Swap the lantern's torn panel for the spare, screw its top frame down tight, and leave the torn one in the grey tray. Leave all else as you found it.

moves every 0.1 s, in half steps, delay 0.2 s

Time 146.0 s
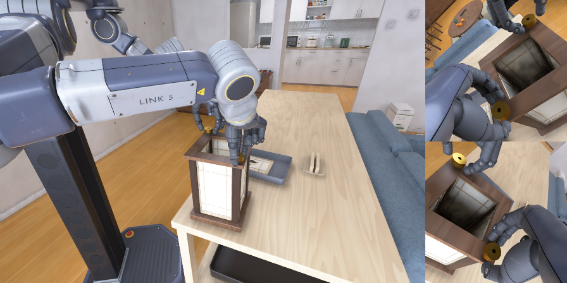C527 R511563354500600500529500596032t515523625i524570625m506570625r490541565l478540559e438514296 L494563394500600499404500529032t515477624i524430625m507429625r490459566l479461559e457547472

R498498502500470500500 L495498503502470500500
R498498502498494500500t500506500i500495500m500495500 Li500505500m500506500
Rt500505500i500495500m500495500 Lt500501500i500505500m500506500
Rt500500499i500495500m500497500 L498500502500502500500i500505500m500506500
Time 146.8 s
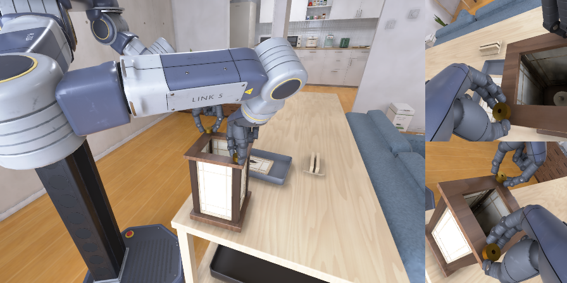C527 R511563355500600500482500598021t515528625i524564626m506564626r490541566l478540559e449513301 L494563395501600499402500481022t515475624i524437626m507439626r490460566l479461560e459545461

R498498502500550500500r500500497 L496500501500550500500t501492498i500504499r500500497l501500497
R498498502498578500500i499495499r500500497l501501498 L498498502500576500500m500504498r500500497e496506568
R496498501498598500500l500500498 L498498502500596500500r500500497l501500498
R498498502500600498500r500500497l500500498e425496476 L498498502500600500500t500492498i499505498r500500497l500500498
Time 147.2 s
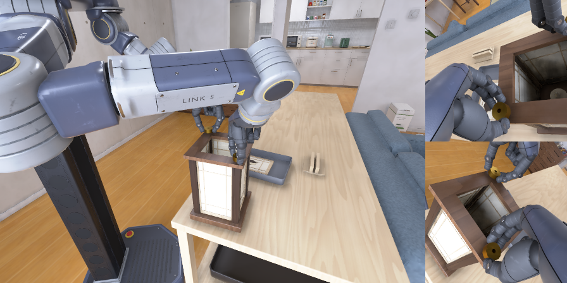C527 R511563354500600500499500600020t515530624i524565626m506564625r490541563l479540557e445513299 L494563395500600500400500499019t515472624i524437626m506439625r490460563l479461557e458546465

R498498502502590498500t501509497i499495498l500500498 L496498501498592500500t499491498m500504498r500500497l500500498
R498498502500582500500t502511497i499494498m500495498r500501497l500501498e463494489 L498498502498582500500t499490498i499506498m500505498l500500498
R498500502500580500500t502512497m500494498l500501498 L497498504498580500500t499491498r500499497l500499498
R498498502500580500500l500501498 L497498504498580500500t500491498l500499498
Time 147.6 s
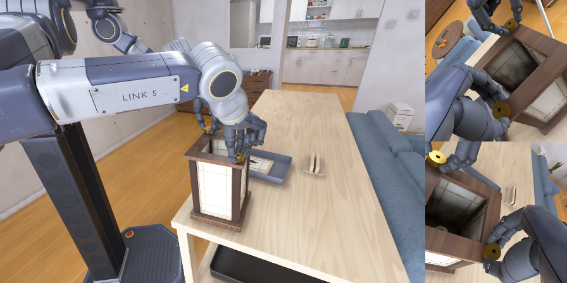C527 R511563354500600500564500577019t515530624i524564626m506564625r490540559l479540554e430513293 L494563394500600500423500564019t516472624i524437625m506438625r490460560l479461555e457546480

R496498501500580500500r499501498 L497498504500580500500i499507498l500499498
R498500502500586500500l500501499 L497498504500584500500
R498498502498594500500 L497498504500592500500r499499499l500499499
R498498502498600500500 L499498504500600500500
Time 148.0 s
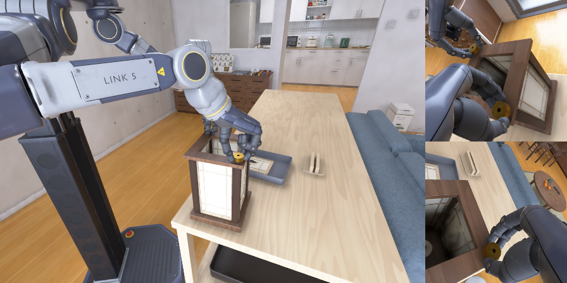C527 R511563354499600500596500528019t515530624i524564625m507564625r490542557l478541552e428514293 L494563394501600500473500596019t515471624i524437625m507438625r490459557l479459552e460542485

R500498502500606500500e596542552 L499498504500606500500
R500498502500602500500 L499498504500600500500r500498499
R500498502498590500500t501511497m499495498r500501500 L499498504502588500500t500492498r500499500
R498498502498562502500t501506498i499497499m500498499e559516545 L497498504502562500500t500496499i499503499m500503499e524456447
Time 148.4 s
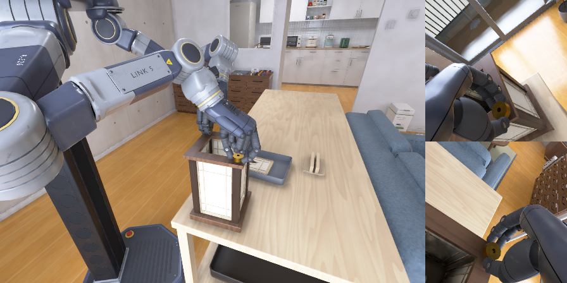C527 R511563355500600501590500456019t515530624i524564625m507564625r490542556l478542551e443524301 L494563394501600500544500590019t515471624i524437625m507438625r490459556l478459551e468533478

R498498500498528502500t501500500i500501500m500501500r500499500 Lt499500500i500499500m500499500r500501500
R498498500498486502500t501499500i500502500m501502500r500499500 L499498504502486500500t500502500i500498500m500498500r500501500
R498498502498448502500t501498500i500504500m500503500 L497498504502448500500t500503500i500498500m500497500
R498498502500418500500t500497500i500505500m500504500e429470444 L497498504500418500500t500504500i500497500m500497500
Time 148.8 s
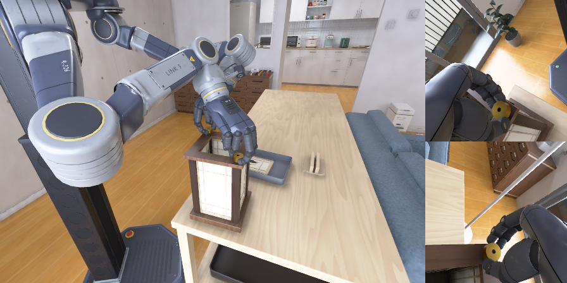C527 R511563355501600501561500421021t514528625i524564625m507564625r490542556l478542551e455528311 L494563394501600499579500561020t516472624i524436625m507437625r490458556l478458551e473525469

R496498501500400500500t500496499m500504500r500499502l500499502 L497498504500400500500i500497500m500497500
R494500501500394500500t499496499m500503500r500499504e404458446 L495498503500396502500i500497500m500496500r500501502l500501501
R496500501500396500500t500498500l501498505e421444455 L496498501498400502500r500501504l500501503
R498498502502404500500r500500506l500499504e449432466 L498498500498406500500m500498500
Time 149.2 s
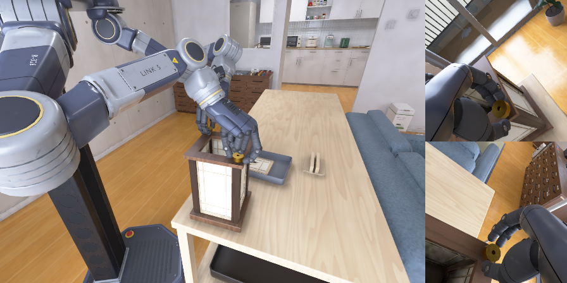C527 R512563355500600500593500464029t515525625i524569625m507568625r490541557l478542552e441523300 L494563395501600501535499594027t515475624i525432625m507433625r490459556l478458551e467533480

R500498502502414500500t500501500l500500503 L498498502500414500500i499499500r500500506l501502503
R500498500502420498500t500501500r500500504l500500502 L498500502500420500500l501501505
R500498500502422498500 L498500502500422500500r500500504
R500496500502422498500r500500502l501500501 L498500502500422500500r500500502l500500503
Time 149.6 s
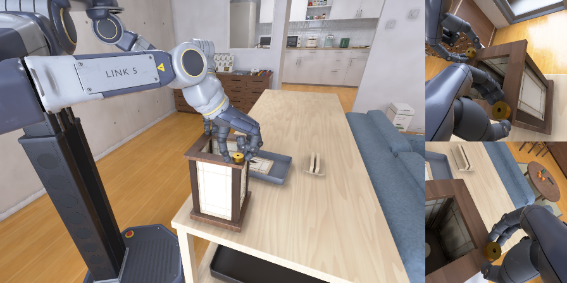C527 R511563355499600499594501534032t515523624i524570625m507570625r490540563l478540556e429510293 L494563395500600500466500594030t515476624i524430625m507430625r490460561l478460554e460541486

R500496502502422498500l501500501 L498500502500422500500r500500502l500500502e501508462
R499498504502412500500e547534519 L498500502502414500500
R499498504500400500500l500499501 L498500502502400500500
R497498504500400500500 L500500502500398500500
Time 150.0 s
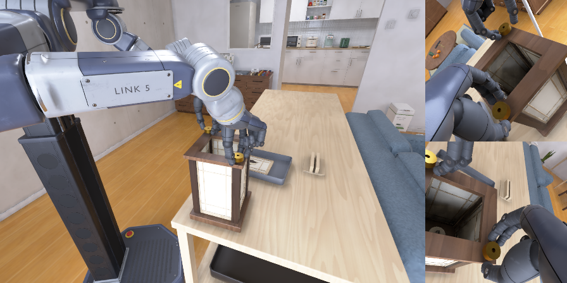C527 R511563354500600500560500580031t515524624i524570625m507570625r490540566l479540558e431510293 L494563395500600499420501560031t515476624i524430625m507430625r490460565l478461559e458545481

R498498502500410500500l500499501e582490531 L498500502500410500500e509486418
R498498502500438500500 L496500501502438500500
R497498504500472500500 L495498503502472500500
hold
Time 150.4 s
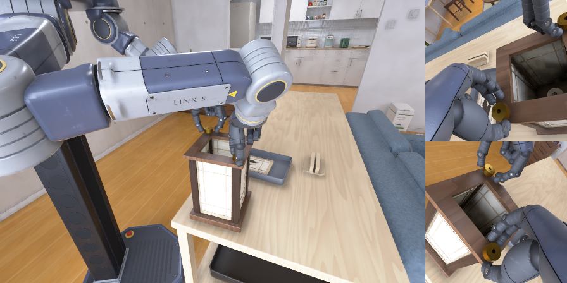C527 R511563354500600501493499600031t515524624i524570625m507570625r490540566l478539559e446513299 L494563394500600499400500493031t515476624i524430625m507430625r490460566l478461560e460544465

R496498501498500500500 L497498504
hold
hold
Rt500505500i500495500m500495500 Lt500496500i500505500m500505500
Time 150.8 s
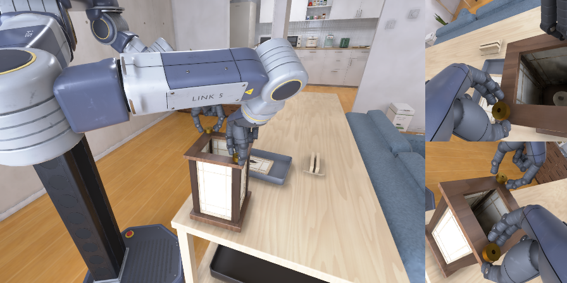C527 R511563355500600501480499598031t515524624i524570625m507570625r490540566l478539559e450512300 L494563395500600499402500480031t515476624i524430625m507430625r490460566l478461560e460543461

hold
R498498502500502500500t500505500i500495500m500495500 L498498502500502500500i500505500m500505500
Rt500504500i500495500m500495500 Lt500501500i500505500m500506500
Rt500504500i500495500m499500500 Li500505500m500505500
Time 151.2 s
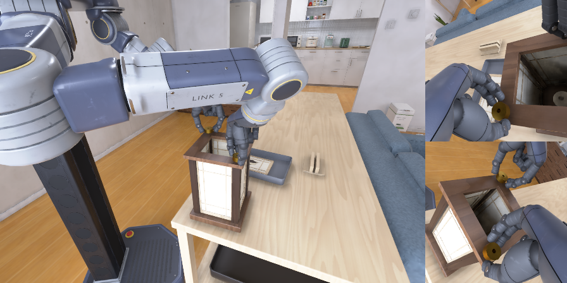C527 R511563354500600500481500598024t515527624i524566625m507566625r490540566l478539559e450512300 L494563394500600500402500480025t515474624i524433625m507434626r490460566l478461560e460543461

R498498502500502500500t500501500i499499500m500499500 L498500502500502500500i500505500m500501500
Rt500505498i499498499m500497498r500500499 L498500502t500498500i500501500m500502499
R498500502500506498500t500509497i499496498m500494498r500500497l501501498 L496500501500506500500t500493499i499502499m499504498r500500499l501500499
R498500502498530498500t500508498 L496500501500532500500t500491498i499503498r500500497l501500497
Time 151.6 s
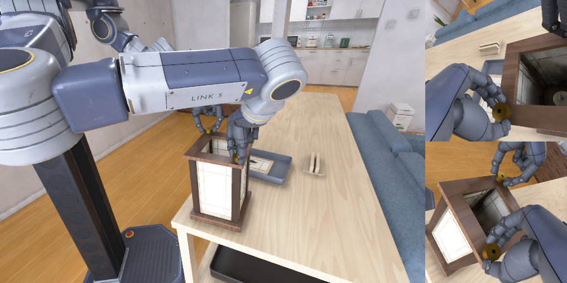C527 R511563354500600500482500598021t515528625i524563626m506565626r490540566l478539559e449512300 L494563395500600500402500482022t515475624i524438626m507438626r490460566l478461560e460543461

R498498502498558500500r500500497l501500497e451504479 L498500502500562500500i499504498
R498498502500584500500r500500497l500500498 L497498504500588500500t500492498i500505498m500505498r500500497l501500497
R498498502500600500500t501509498i499496499l500500498e424496472 L497498504498602500500i500506499r500500497l501500498e492504586
R498498502500598498500t501510497i499495499m499494498r500500497l500500498 L498498502498596500500t499491498m500506498l500500498
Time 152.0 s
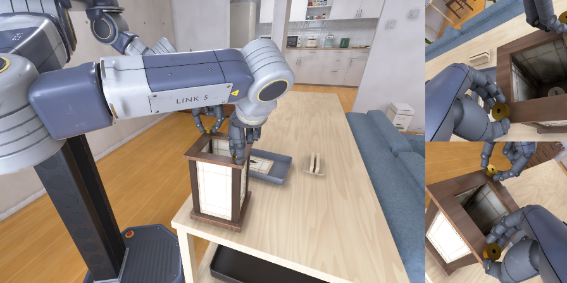C527 R511563354500600500504500600020t515529624i524563625m507565625r490541563l479540557e444513298 L494563394500600500400500506020t516473624i523438625m506439625r490460564l479461557e460544467

R498498500500586498500t501511497l501501498 L498498502498586500500t499490498i499507498r500500497l500500498
R498500500500580500500r500501497l501501498 L497498504498580500500l500500498
R498500502500578500500r500501497l500501498e488494498 L497498504498578500500r500499497l500499498e510478532
R498498502500578500500l500500498 L497498504500576500500l500499498
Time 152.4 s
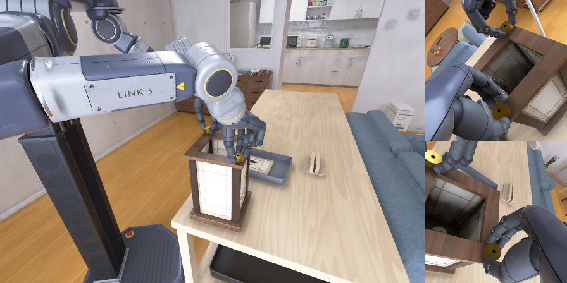C527 R511563354500600500568500574019t515530624i524563625m506565625r490540560l479540554e430511293 L494563394500600500428500569019t516473624i524438626m506439625r490460561l479461555e458544482

R498500502500580500500 L497498504500578500500
R500500500500586500500t501510497r500501499l500501499 L497498504500586500500r500499498l500499499
R500498500500592500500 L499498504500592500500
R500498500498600500500 L499500504500600500500
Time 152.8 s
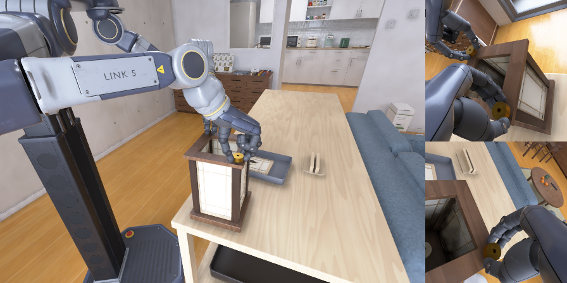C527 R511563355499600500597501524019t515530624i524563625m506565625r490541557l479540552e429512293 L494563394500600500478500598019t515472624i524438625m506439625r490459558l479460552e461539487

R500498500498606500500r499501499e600538553 L499500504500604500500r499499499l500499499
R500498500498596500500 L499498504500596500500
R498498500498578500500t500509498i499496499m500496498 L499498504500582500500t500492498i499506498m500505498
R498498502498546500500t500504499i500499499m500499499r501500500 L499498504500550500500t500497499i500502499m500502499r501500500
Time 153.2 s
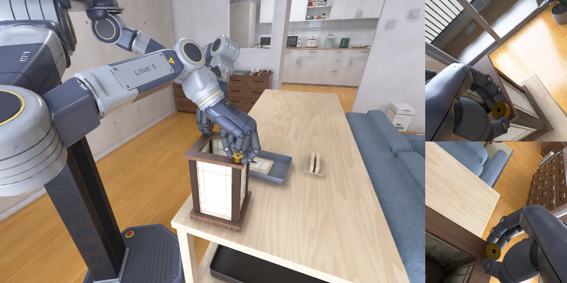C527 R511563355500600501588500453019t515529624i524563625m506564625r490542557l478542551e444522302 L494563394501600500549500587019t515472624i524437625m506439625r490458556l478459551e469531478

R498498502500514500500t501500500i500501500m500501500 L499498504502516500500t500501500i500499500m500499500l500501501
R496498501500476502500t501499500i500503500m500502500e483484481 L497498504502474500500t499502500i500499500m500498500e496506520
R496498501500442502500t501498500i500504500m500504500 L497498504502438500500t500504500i500498500m500497500
R498498502500414500500t500497500i500505500m500505500e425466445 L497500504500412500500t500505500i500496500m500496500
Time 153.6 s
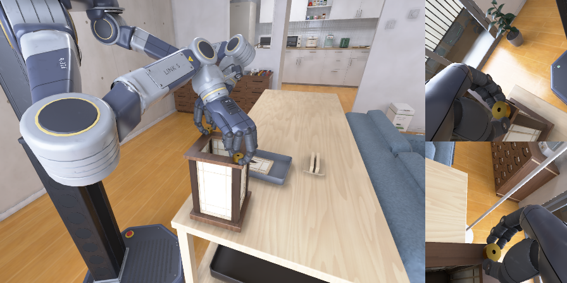C527 R511563355501600500565500424021t515528624i524563625m506564625r491542556l478542551e454526309 L494563394500600499578500562020t516472624i524436625m506437626r491458556l478458551e473525469

R498498502500398500500t499497499 L497498504500398500500i499495500m500493499r499501502l501501502
R496498501500396500500t499497499e409458451 L496498501500398502500t500501500m500494499r499502506l501502503
R496498501500400498500t499499500i500502500r499499502l500499501e430438461 L496498499498404502500m500497500r499500505l501501505
R498498502502408498500r499498506l500500503e453430469 L498498500498412500500r500501503
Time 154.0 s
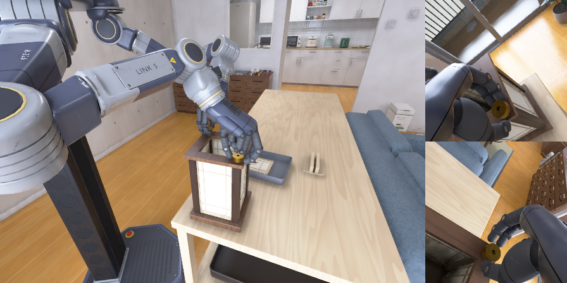C527 R512563355499600500596501472029t516525624i524568625m506569625r491542556l478542551e439520298 L494563395501600500529499596030t515477624i524432625m506432626r491458557l478459552e467533482

R498498502502418498500l500499504 L498498502500420500500m500501500r500500502l500500502
R500498502502424498500 L499500504500424500500r500500502l500500502
R500496500502426498500r500500502l501497504 L498500502500424500500r500500502
R500496502502424498500r500500502l501498503 L498500502500424500500r500500502l500500502e499512471
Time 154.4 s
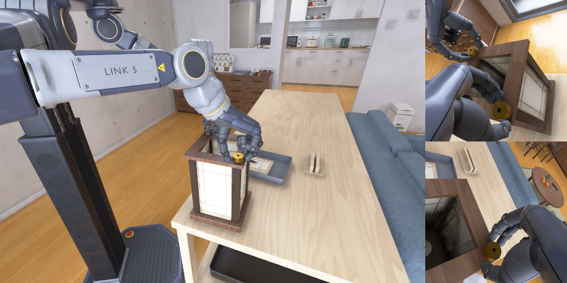C527 R511563354499600499592501539031t515524624i524570625m506570625r490540561l478541554e429507292 L494563395500600500463500593032t515477624i523430625m506429625r490459562l479461557e461540487

R499496504502424498500r500500502l501499503e528536513 L498500502500424500500r500500502
R500498502500414500500r500500502 L498500502502416500500r500500502l501500501
R498500502500400500500r500500502 L498500502502400502500
R499498504500402500500l500500501 L498500502500400500500
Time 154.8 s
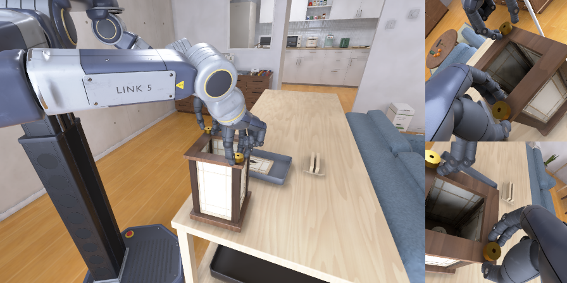C527 R511563354500600500557500582031t515524624i524570625m506570625r490540564l479539558e432509293 L494563395500600499419501559032t515477624i523430625m506429625r490459564l478461559e459543482

R499498504500414500500e578492531 L498498502500410500500i500501500e511488419
R498498502500442500500t500505500i500496500m501495500 L498498502502438500500t500496500i500505500m500505500
hold
Ri500496500m500495500 Li500505500m500505500
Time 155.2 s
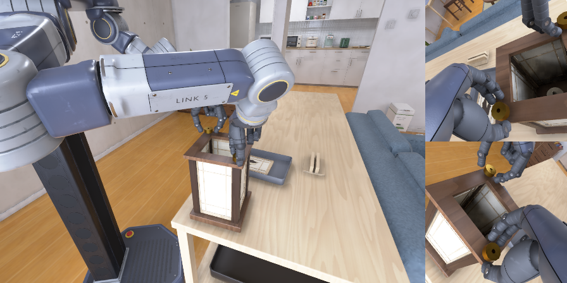C527 R511563354500600500491500600031t515524624i524570625m506570625r490540566l479539559e447511299 L494563394500600499400500492032t515477624i523430625m506429625r490459566l479461559e461543465

Rt500504500i500496500m500495500 Lt499500500i500506500m500505500
Rt500499500i500496500m500495500 Lt499502500m500505500
Ri500496500m500500499 L500500502500502500500i500501500m500505500
R498500502500502500500t500502499i499500500m500498499 L498500502t500497500i500502499m500501499
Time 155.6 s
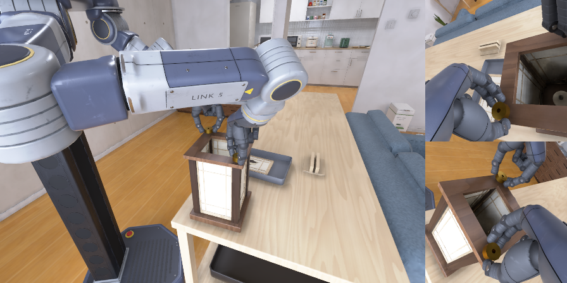C527 R511563354500600500481500598022t515528624i524565625m506565626r490540566l479539560e450511300 L494563394500600500402500481023t516474624i524436626m506436625r490459566l479461559e461542462

Rt501508499i499499500m500497499r500500499l500500499 L496500501500502500500t500491498i499504498m500502498r500500498l500500498
R498498502500520498500t501511498i499496499m500494499r500500497l501500497 L496500501500522500500r500500497
R498498502498548498500t501509498e459506482 L498498502500552500500m500503499l501500497
R498498502498576500500m499494498r500500497l501501497e438502474 L497498504500578500500i500505499m500504499r500500497
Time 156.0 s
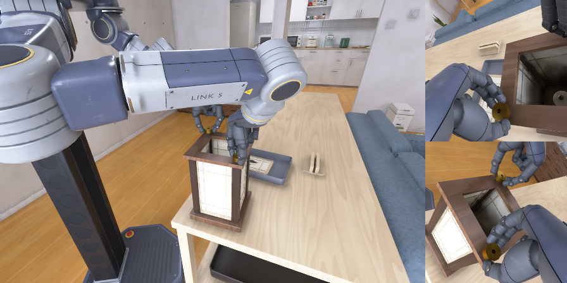C527 R511563354500600500482500598021t515528624i524564626m507564625r490540566l479539559e449511300 L494563395500600500402500482021t515474624i524438625m506437625r490459565l479461559e461542462

R498500502500596500500r500500497l501501497 L497498504498598500500r500500497l501500498
R498500502500600500500t501509498i499495498e429486475 L497498504498600500500t500492499l500500498e491500580
R498498502500590500500t501510497m500494497r500500497l500500498 L497498504498590498500t500491498i499506498m500505498r500500497l500500498
R498500500500582500500t501512497i499494498m500493497l500500498 L498498502498582500500t500490498l500500498
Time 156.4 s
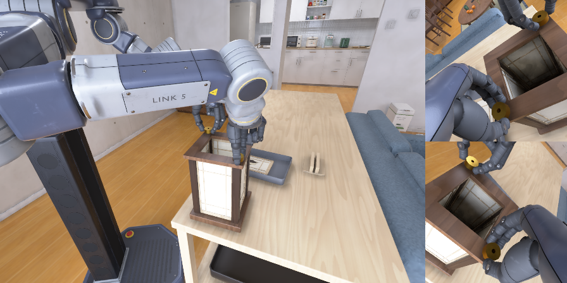C527 R511563354500600500533500594020t515529624i524563626m506563626r490540562l479540555e437512295 L494563394500600500406500535020t515473624i524438625m506438625r490459561l479461556e460544476

R496500501500578498500r500501497l500500498e479490494 L498498502500576500500i498507498r500499497l500499498
R496498501500574498500l500501498 L497498504500574500500l500499498
R498498502500574500500r500501498 L499498504500574500500
R498500502500580502500 L499498504500580500500i499507498r500499498l500499499
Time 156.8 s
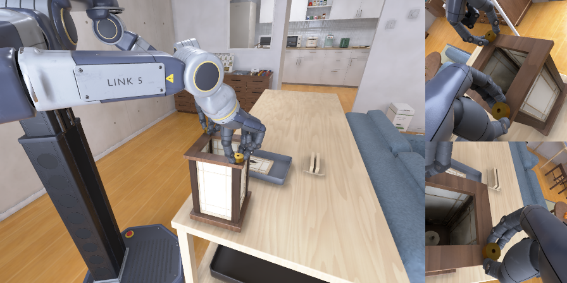C527 R511563354500600499583500556019t515529624i524563625m506563625r490540559l479540553e428507292 L494563394500600500445500584019t516472624i524438625m507438625r490459559l479460553e460541486

R498498502500588500500 L499498504500588500500
R498498502500596498500r499501499l500501499 L499500504500596500500
R500498502498606500500e595544546 L499500504500604502500r499499499l500499499
R500498502498604500500 L499498504500602502500
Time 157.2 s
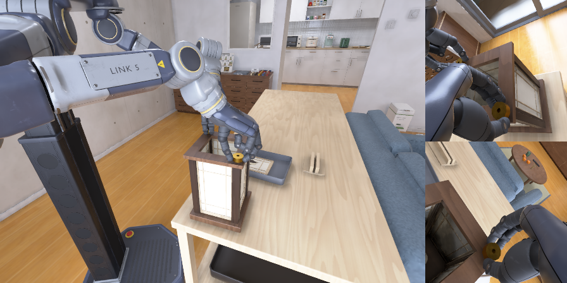C527 R511563354500600500600500500019t515529624i524563625m506563625r490541557l479541552e433513294 L494563394501600501503499600019t516472624i524438625m507437625r490458556l478459552e465536486

R500498502498588500500 L499498504500590500500
R498498502500562502500t501507499i500498500m500497499e559520545 L500498502500566500500t500495499i499504499m500503499e523458443
R498498502500532502500t500501500i500501500m500499500 L500498502500534500500t500499500i500501500m500501500
R498498502498496502500t500499500i500502500m500502500 L499498504500496500500t500501500i500499500m500499500r501500500
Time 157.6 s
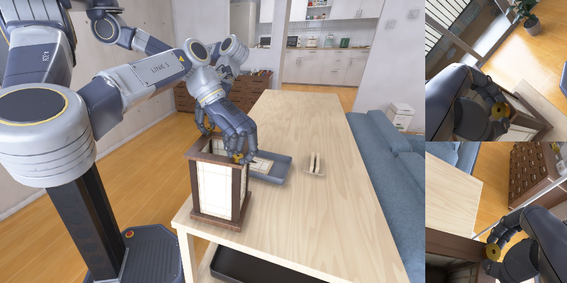C527 R511563355501600501575500433019t514528624i524562625m506563625r490542556l478542551e451523305 L494563394500600500569500573019t516472624i524438625m507437625r490457556l478458551e472526473

R498498502498458502500t501498500i500503500m500503500 L497498504502456500500t499503500i500498500m500497500
R498500502500428500500t501497500i500504500m500504500e438470452 L497500504502424500500t499504500i500497500m500496500
R496500501500406500500t500497500i500504500m500504500 L497500504500402500500i500496500m500497500
R496498501500396500500i500503500m500504500r500499502l500499501e404456446 L498498502500396500500t500501500m500497500e463542566
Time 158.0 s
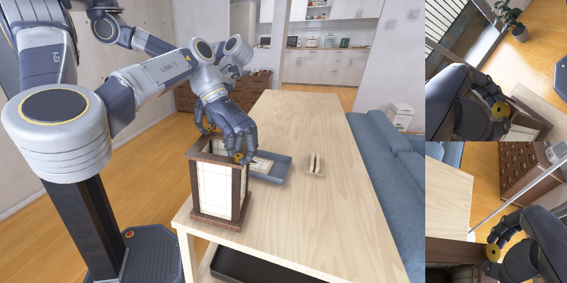C527 R512563355500600500575500434024t514526625i524565625m506565625r490542556l478542551e452522305 L494563395500600500569500573023t516473624i524436626m507435625r490457556l478458551e472526473

R496498501500398500500i500502500r501497503 L496498501498402500500m500499500
R496498501500404500500r500499506l500499504e443432467 L496498501498408500500i500498500m500498500r500503503l501502503
R498498502502416498500i500501500l501499503 L498498502500416502500t499500500r499502506l501503504
R500496500502424498500r500500504l501499506 L500498500500424502500l500501504
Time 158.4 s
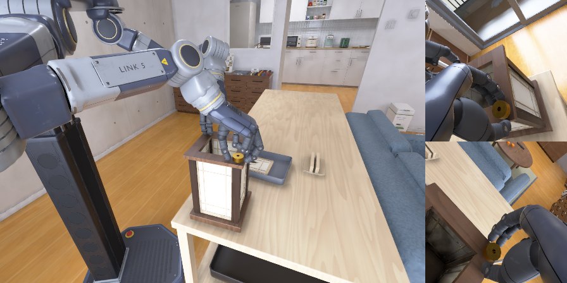C527 R511563355499600499600501500031t515523625i524569625m506569625r490541558l478541552e434513294 L494563395501600500502500600029t516476624i524432626m507431625r491457556l478458551e465535487

R500498500502428500500r500500502 L498500502500428500500r500500503l500501502
R502498500502428498500r500500502l500499504 L498500502500428500500r500499504l500500502
R502496502502426498500r500500502l500500502e517538509 L498500502500426500500e502510468
R498496502500424498500r500500502e529564520 L498500502500424500500l500500502
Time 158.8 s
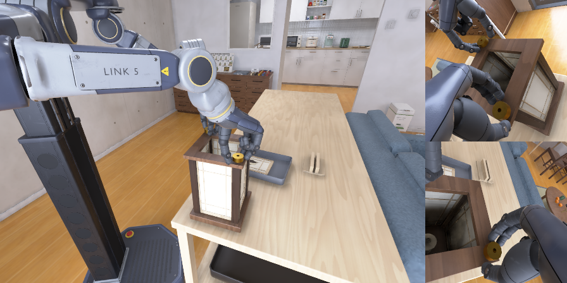C527 R511563354499600499583501556032t515523625i524570625m506570626r490540563l479539557e429503291 L494563395500600500446500584031t515476624i524430626m507430625r490460561l478460555e461540488

R498498502500412500500 L498500502502412500500r500500502
R498500502500400500500r500500501 L498500502502400500500l500500502
R500498502500404500500 L498500502502402500500r500501501e510494412
R498498502500420500500 L498500502502416500500r500501501
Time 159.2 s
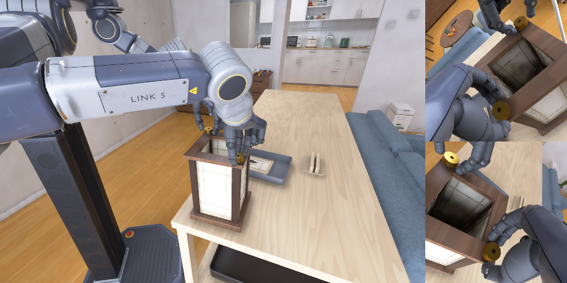C527 R511563354500600500538500593032t515523625i524570625m506570626r490540565l478539559e436512295 L494563395500600499408500539031t515476624i524430626m507430625r490459565l478460557e461542478

R497498504500452500500 L497498504502450500500l501500501
L495498503500482500500
R496498501498498500500
hold
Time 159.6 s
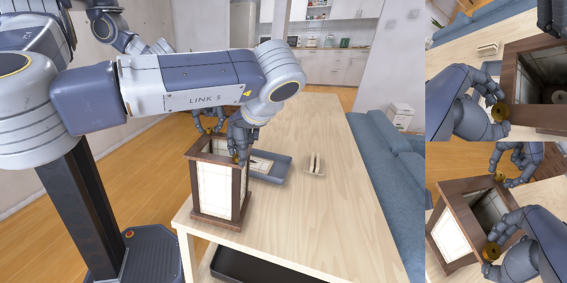C527 R512563354500600501482499598032t515523625i524570625m506570626r490540566l478539559e449513300 L494563394500600499402500482031t515476624i524430626m507430625r490460566l478460559e462541463

R498498502
hold
Rt500506500i500495500m500494500 Lt500495500i500507499m499506500
hold
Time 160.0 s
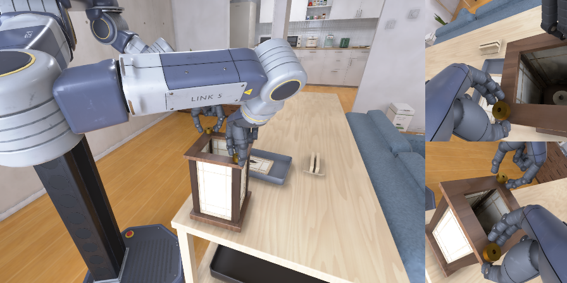C527 R511563354500600500481500598032t515523625i524570625m506570626r490540566l478539559e450512301 L493563395500600499402500480031t515476624i524430626m507430625r490460566l479461559e462541462

Rt500506500i500495500m500494500 Li500506500m500506500
Rt500506500i500495500m500494500 Lt500501500i500505500m500506500
Rt500501500i500495500m500499500 Lt500500499i499500500m500501500
Rt501507498i499497499m500496498 Lt501492498i499503499m500504498r500500499
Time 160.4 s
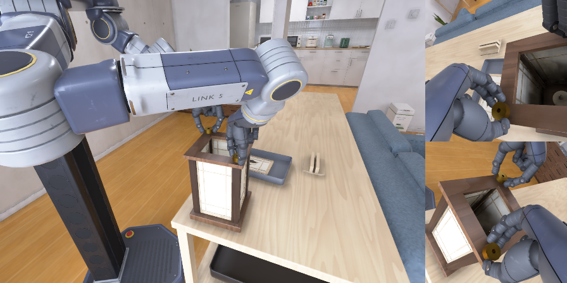C527 R511563354500600500481500598022t515528625i524565625m506565626r490540566l478539559e450512301 L494563395500600499402500481022t515473624i524436625m506435626r490460566l479461559e462541462

Rt502516495i498494498m499493496r500500497l501500498 Lt501483496i498506498m500506497r500500497l500500497
Rt502518494m499492496 Lt502478493i498510496m500510495
R498498502500508500500t502515495i499493498r500500497l501500497 L498498502500510500500t502480494r500500497
R498498502500526500500r500500497e479502490 L500498502500530500500t502480494i499511497m499511496r500500497l501499498
R498498502500550500500l501500498 L498498502500554498500r500500497l501499498
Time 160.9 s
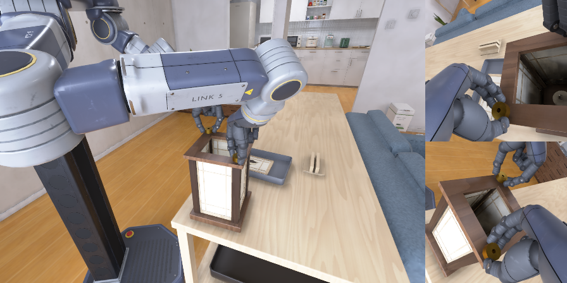C527 R511563354500600500481500598019t514530624i524564626m506563625r490540564l479539558e450512301 L494563395500600499402500481018t515471624i523437625m506437625r490460564l479460557e462541462

R498498502500572500500m500493498r500500497l500500498e440504475 L498498502500576498500t501479493i499510497r500500497l501499498e499502573
R498498502498586498500 L498498502500590500500m500509496r500500497l500500498
R498498502498590498500t502516496r500501497l500500498 L498498502500592500500
R498498502500590500500t502517495i498491497m500492497l500501498e446482482 L498498502498590500500r500499497l500500498e494492566
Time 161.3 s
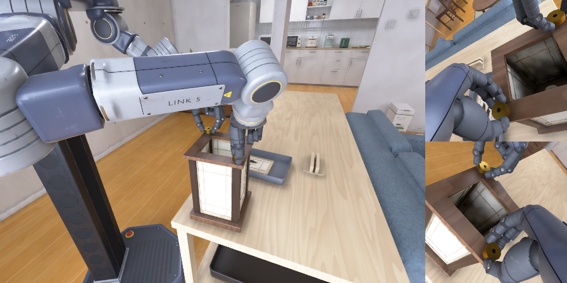C527 R511563354499600500516500599019t515530624i524564625m506563625r490540561l479539555e441513297 L494563395500600500402500518017t515471624i524438625m505438625r490460561l479459554e462542472

R498500502500584500500t502520494i498490497m500491496r500501498l500501498 L498498502498586500500
R498500502500580500500t502521493r500501498l500501498e476516500 L500498502498582500500
R497500504502582500500e482576519 L500498502498584500500t501480494r499499499l500499499
R498500502500588500500r500501499l500501499e498596532 L498498502500588500500
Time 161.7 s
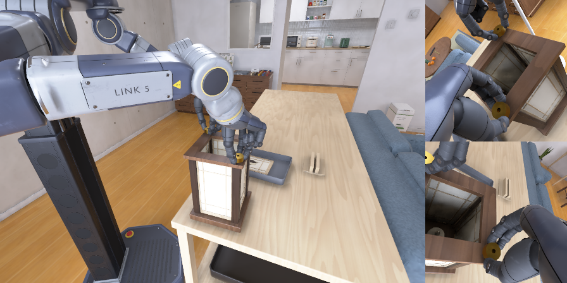C527 R511563354500600499573501569018t514530624i524564625m506563625r490541558l479540553e429510293 L494563395500600500435500576017t515470624i524438625m506438625r490459557l479459552e461540486

R498498502500592500500 L500498502500590500500
R500498500500590500500 L500498502500590502500r500498499
R500498500498574500500t506520494m499490496r499501499 L498498502498578500500
R498498500498554500500 L498498502498560500500
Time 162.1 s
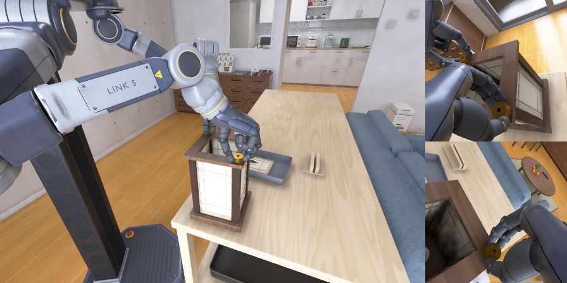C527 R511563355500600501599500512018t512531624i524563625m506563625r490542556l478541551e428526298 L494563395501600500494500600017t516470624i524438625m506438625r490459557l478458551e465534488

R498498500498530500500 L496498501500534500500
Lt496481493i498511496
Rt508521493r500501500
hold
